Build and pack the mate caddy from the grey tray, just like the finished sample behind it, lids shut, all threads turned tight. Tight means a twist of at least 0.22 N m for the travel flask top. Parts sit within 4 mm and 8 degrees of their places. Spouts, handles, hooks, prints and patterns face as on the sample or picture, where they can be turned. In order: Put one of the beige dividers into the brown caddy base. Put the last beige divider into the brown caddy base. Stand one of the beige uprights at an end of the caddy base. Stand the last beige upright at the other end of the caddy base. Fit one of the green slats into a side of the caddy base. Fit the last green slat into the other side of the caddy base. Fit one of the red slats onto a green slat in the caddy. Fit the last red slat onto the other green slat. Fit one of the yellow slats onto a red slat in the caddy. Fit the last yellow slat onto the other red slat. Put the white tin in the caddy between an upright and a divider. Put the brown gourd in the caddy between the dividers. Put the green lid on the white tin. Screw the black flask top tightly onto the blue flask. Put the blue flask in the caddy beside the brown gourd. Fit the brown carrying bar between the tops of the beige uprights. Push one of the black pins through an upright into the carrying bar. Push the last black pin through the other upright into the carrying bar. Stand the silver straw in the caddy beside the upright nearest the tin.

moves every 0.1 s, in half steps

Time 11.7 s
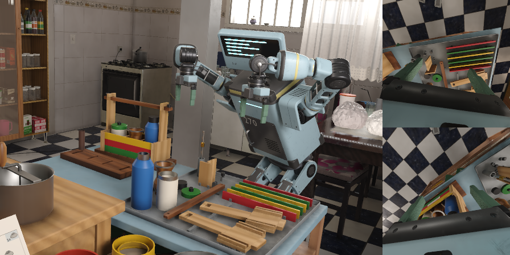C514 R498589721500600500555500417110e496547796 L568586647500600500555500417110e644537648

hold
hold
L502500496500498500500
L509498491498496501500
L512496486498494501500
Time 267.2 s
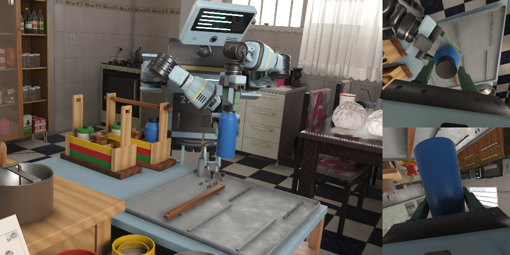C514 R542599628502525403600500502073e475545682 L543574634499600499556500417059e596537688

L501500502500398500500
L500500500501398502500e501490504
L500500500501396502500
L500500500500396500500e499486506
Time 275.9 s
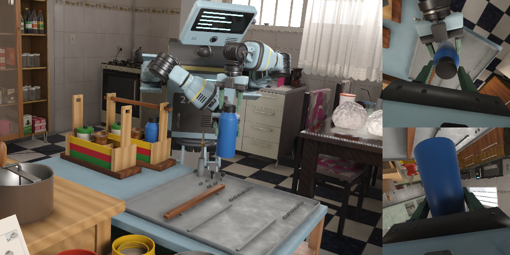C514 R542599628502526403600500502073e475545682 L543575634499600499593500462051e596536688

L500500500500500500460
L500500500500500500490
L500500500500500500490
L500500500500502500490
hold
L500500500500500500500
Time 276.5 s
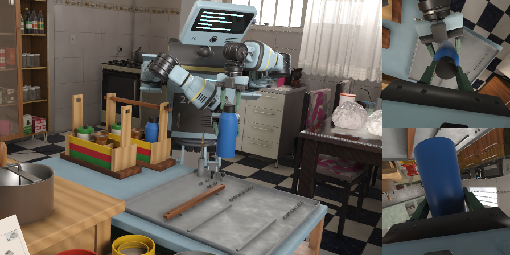C514 R542599628502526403600500502073e475545682 L543575634499600499592500462046e596536688

hold
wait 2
L500500500500542500500
L500500500499584498500
L500500500499600498500e500502500
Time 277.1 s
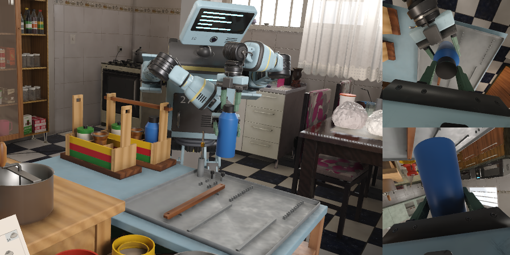C514 R542599628502526403600500502073e475545682 L543575634499600499582500443046e596537688

L500500500499600498500
L500500500499600498500
L500500500499602498500
L500500500499602498500e502506499
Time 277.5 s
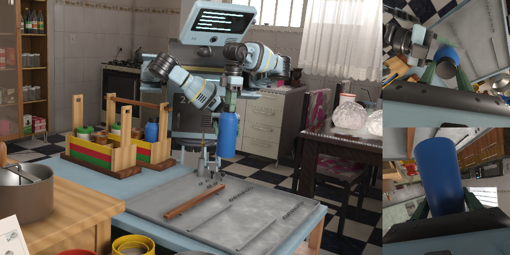C514 R542599628502525403600500502073e475545682 L543576634500600499511499401046e596539687

L500500500499600498500
L500500500499600498500
L500502500499602498500e503504500
L500500500499602498500
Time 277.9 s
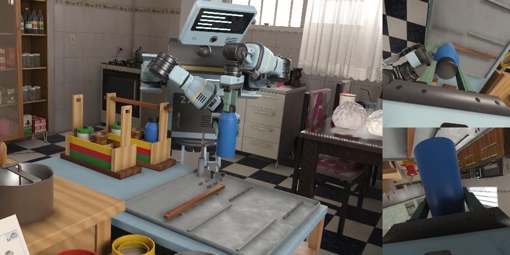C514 R542599628502525403600500502073e475545682 L543576634500600500439499421046e596540687

L500500500499598498500
R500500500501498502500 L500500500499586498500
R500500500 L500500500498570501500e502500499
L501500502500548500500
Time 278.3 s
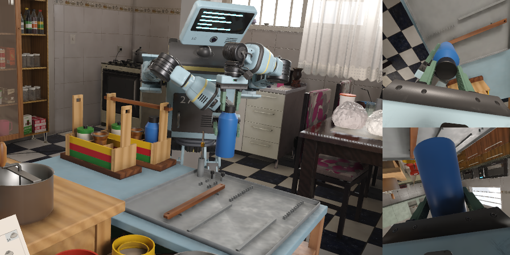C514 R541599628498526403600501498073e477545682 L543576634500600499405499468047e596541687

hold
hold
hold
R504500499500488497537
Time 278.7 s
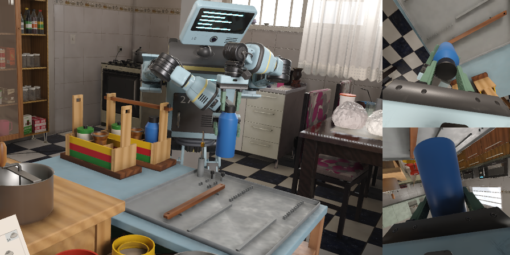C514 R541599628498525403600501498073e477545682 L543576634500600499404499474046e596541687

hold
R502500499
hold
hold
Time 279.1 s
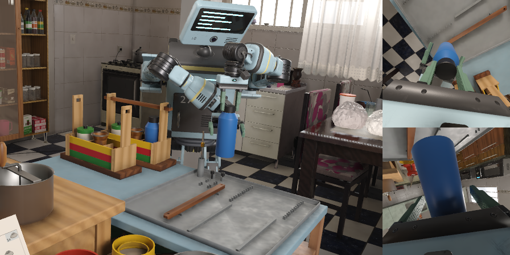C514 R542599628502525403600500502110e475545682 L543576634500600499402499478046e596541687

hold
hold
hold
R499496516
R498490536
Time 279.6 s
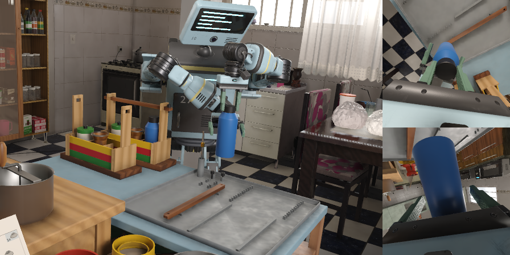C514 R542599629503526403600500503110e475544682 L543576634500600499402499478046e596541687

R499484554
R499482569
R495484569503502500500
R487486561507504500500e502476506 L503500500
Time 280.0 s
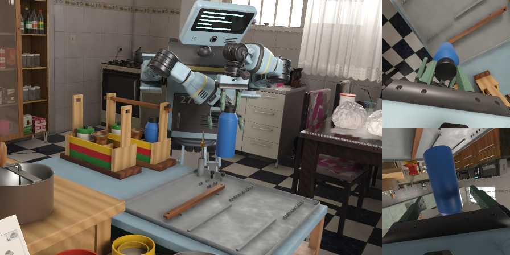C514 R541595643503526404600499503110e475541683 L543576634500600499402499478046e596541687

R462488544513506501500 L514500502500496500500
R436490528518506502500e447460501 L532500504500492500500
R412488510523508501500 L559500507500486500500
R398486501524508500500 L580502510500480500500
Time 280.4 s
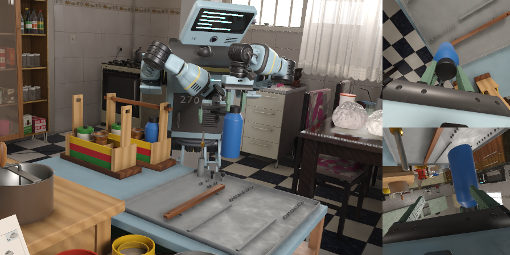C514 R529593650499538408600500499110e465533683 L550576635500600499404499472046e603542688

R393484497526508499500 L594502512500478500500
R393484494526510499500 L598502514502478499500e576502532
R395482493526510499500 L599500516502476499500e574502536
R393482494526508499500e374500530 L599500516500476500500e571504535
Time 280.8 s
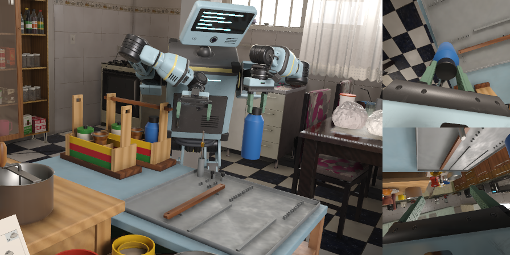C514 R505589649494556417600500492110e439528686 L571577638500600499410499456046e620543695

R393480494525508497500 L599500516500476500500e568506541
R393478494527510496500 L598498514500476500500e562506542
R396480498528510498500 L595504517502478499500e554512538
R397474496527510496500 L588500514500480500500e547502535
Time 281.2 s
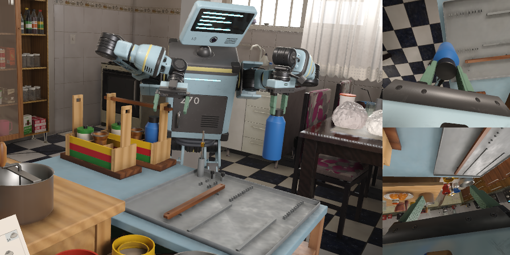C514 R482584648490571430599499486110e413529697 L592577641500600499420499441046e634545704

R397478499527510496500 L567502512502484499500
R395474500527508496500 L543498509500490500500
R395476500527508496500e434516559 L521498505500494500500
R396476502527510496500e446512555
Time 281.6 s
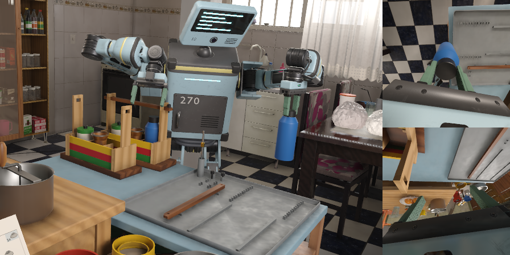C514 R459579648489584447598499479110e395533710 L603578644500600499425499434046e639545708

R396478502528510495500e454516549
R397482504527510493500e463522541
R405488503525508494500e471516535
R415496504523508494500
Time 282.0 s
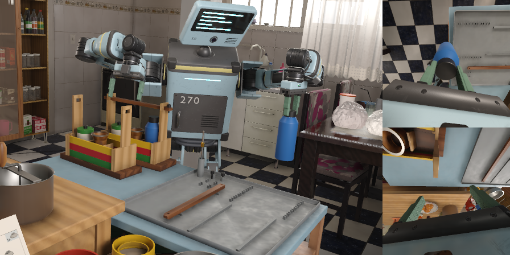C514 R437576649491594466596500473110e387536720 L603578643500600499425499433046e639545708

R439510504518508495500
R462522502515506497500
R483518500
hold
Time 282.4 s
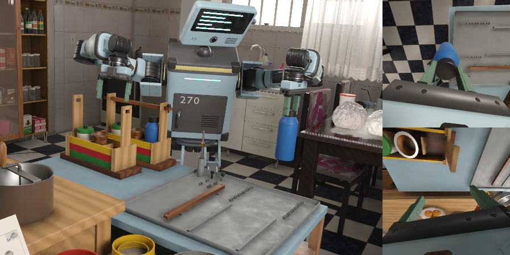C514 R427579650493597477595499469110e384539722 L603578643500600499425499433046e639545708

hold
hold
hold
B499499498
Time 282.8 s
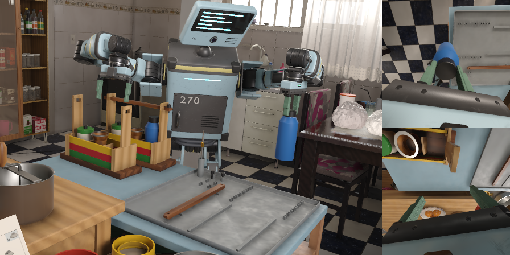C514 R427579650493597477595500469110e385539722 L603578643500600499425499433046e639545708

B498498495
B498496492
B497495489
B496494487
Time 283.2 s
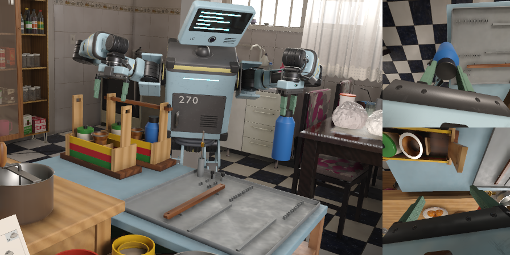C514 R423579653492597477594500467110e382539726 L599578642500600499424499435046e636545707

B495494486
B495493485
B495493484
B495493483
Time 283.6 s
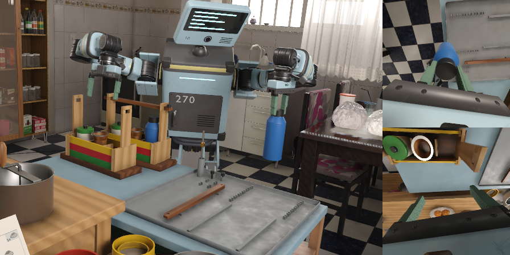C514 R414579660491597477593500463110e377539734 L589578641500600499421499439046e629545703

B494493483
B495493484
B495493486
B496494487
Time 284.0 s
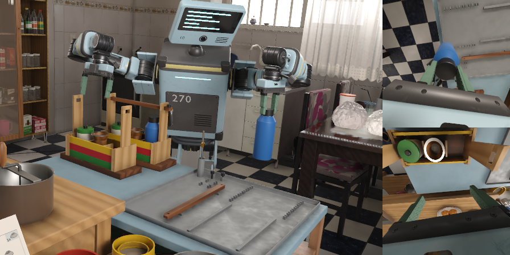C514 R405579667490597478591500458110e371539743 L579578640500600499418499443046e622545700

B496495489
B497496491
B498497494
B499499496
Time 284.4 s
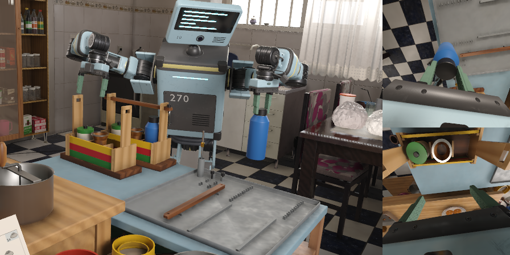C514 R400579671489597478590500456110e369539749 L573578640500600499417499445046e618545698

hold
B500499498
B499498496
R498500501 B497497493
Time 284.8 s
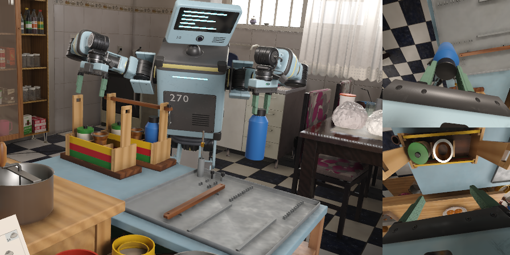C514 R399579672489597478589500455110e368539750 L572578639500600500416499446046e617545698

B496495490
B496494488
B496494486
B495493485
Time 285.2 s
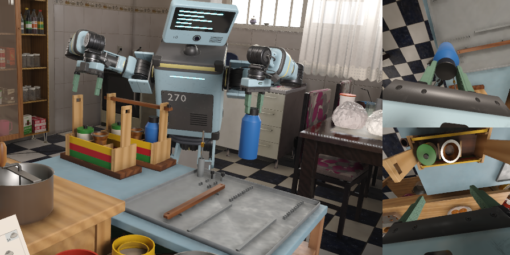C514 R393579678488597479588500452110e365539757 L565578639500600499414499449046e612545696

B495493484
B495493483
B495493483
B495493484
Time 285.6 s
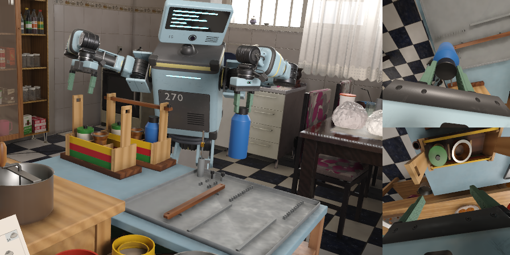C514 R385579687487597479585500447110e361539767 L554578639500600500412499453046e605545693

B495493486
B495494487
B496495488
B497496490
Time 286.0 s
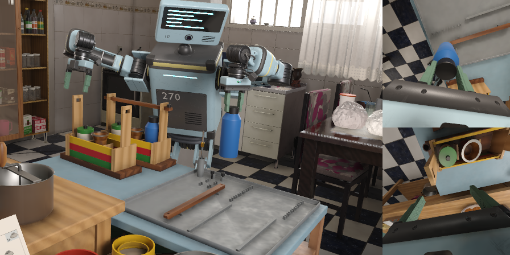C514 R379579695486597480583500444110e358539775 L546578640500600499410499457046e598545692

B498497493
hold
B500499498
B499498496
